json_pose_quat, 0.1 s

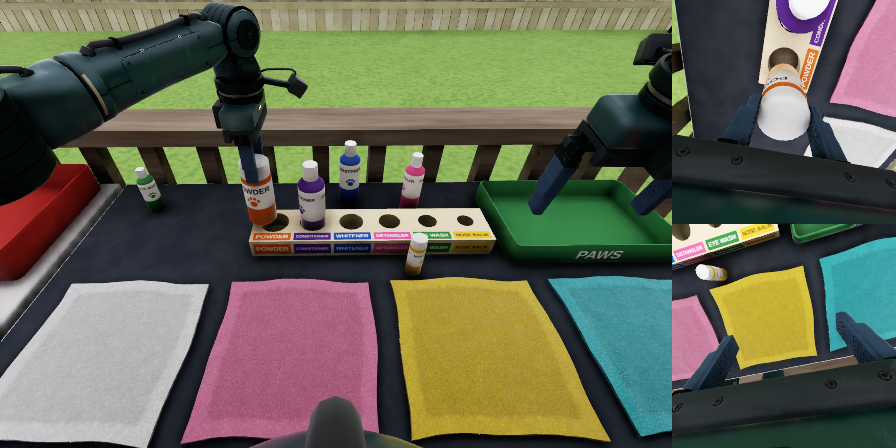R 406 -293 253, 17 0 -98, -1 -100 0, 110. L 606 142 175, -1 1 -100, -100 0 1, 51. Base. Head 0 42. Camera 113 0 482, 74 0 -67, 0 -100 0
{"right": {"position": [0.406, -0.293, 0.253], "rotation": [0.000, 0.996, -0.004, 0.088], "gripper": 0.110}, "left": {"position": [0.606, 0.142, 0.175], "rotation": [0.000, -0.709, 0.705, 0.006], "gripper": 0.051}, "base": [0.000, 0.000, 0.000], "head": [-0.001, 0.731]}

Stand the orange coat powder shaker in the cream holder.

{"left": {"position": [0.607, 0.127, 0.167], "rotation": [0.001, -0.709, 0.705, 0.005], "gripper": 0.046}, "head": [-0.004, 0.733]}
